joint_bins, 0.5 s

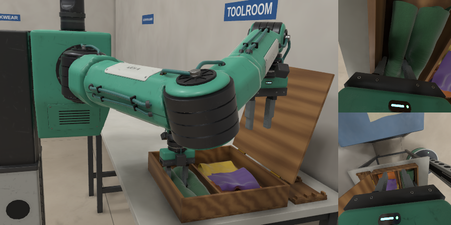R joints 89 71 -71 117 97 -106 -44, 481 -381 1165, 1 0 -100, -100 -1 -1, 40. L joints 70 6 -100 108 66 -83 15, 374 -101 881, 1 -4 -100, 100 1 1, 46. Torso joints 710. Base. Camera 36 -1050 1378, 29 92 -24, 96 -29 4

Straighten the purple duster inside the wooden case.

128 128 128 128 128 128 128 93 140 128 138 137 142 119 132 106 129 128 128 128
